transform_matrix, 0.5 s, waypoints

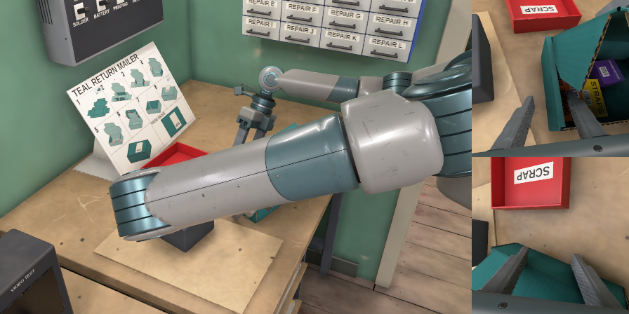R 686 29 47, -5 47 -88, 17 -87 -47, 76. L 554 129 32, 58 -18 -79, 10 -95 28, 57. Base. Camera -111 737 794, 63 -54 -56, -65 -76 2
right matrix: 0.985 0.166 -0.048 0.686 0.169 -0.867 0.469 0.029 0.037 -0.470 -0.882 0.047; gripper: 0.076
left matrix: 0.806 0.098 0.584 0.554 0.243 -0.954 -0.176 0.129 0.540 0.284 -0.792 0.032; gripper: 0.057
base: 0.000 0.000 0.000

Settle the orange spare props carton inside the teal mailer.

right matrix: 0.985 0.167 -0.049 0.686 0.170 -0.866 0.470 0.029 0.036 -0.471 -0.881 0.047
left matrix: 0.808 0.100 0.580 0.558 0.240 -0.956 -0.170 0.115 0.538 0.276 -0.796 0.029
